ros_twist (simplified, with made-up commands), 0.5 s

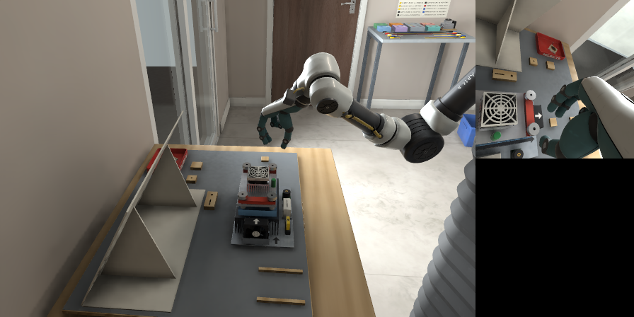R 473 -385 1031, -1 0 -100, 63 -77 0, 35, tips 15 22 124, 24 72 125, 7 71 125, -10 40 66, -21 39 59. Base. Camera 728 378 1466, -17 -84 -52, -98 21 -2

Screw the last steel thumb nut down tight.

twist: {linear: {x: -0.003, y: 0.011, z: 0.047}, angular: {x: 0.00, y: -0.01, z: 0.69}}
gripper: {position: 0.035}
thumb: {thumb_x: 0.000, thumb_y: 0.000, thumb_z: 0.000}
index: {index_x: 0.000, index_y: 0.000, index_z: 0.000}
middle: {middle_x: 0.000, middle_y: 0.000, middle_z: 0.000}
ring: {ring_x: 0.000, ring_y: 0.000, ring_z: 0.000}
little: {little_x: 0.000, little_y: 0.000, little_z: 0.000}
cmd_vel: {linear: {x: 0.000, y: 0.000}, angular: {z: 0.000}}
